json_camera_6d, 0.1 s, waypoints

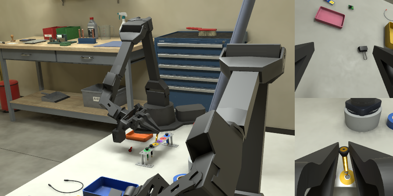R 28 109 1287, 84 45 -29, -45 31 -84, 10. L -66 207 574, -67 47 57, 34 -50 80, 66. Camera 551, -6 -96 -27
{"right": {"position": [0.028, 0.109, 1.287], "rotation": [0.285, -0.839, -0.464, -0.454, 0.308, -0.836], "gripper": 0.010}, "left": {"position": [-0.066, 0.207, 0.574], "rotation": [-0.663, -0.729, -0.173, 0.336, -0.496, 0.800], "gripper": 0.066}}

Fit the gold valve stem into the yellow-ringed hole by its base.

{"right": {"position": [0.027, 0.115, 1.288], "rotation": [0.287, -0.839, -0.463, -0.453, 0.307, -0.837], "gripper": 0.000}, "left": {"position": [-0.066, 0.207, 0.573], "rotation": [-0.662, -0.729, -0.174, 0.337, -0.496, 0.800], "gripper": 0.066}}
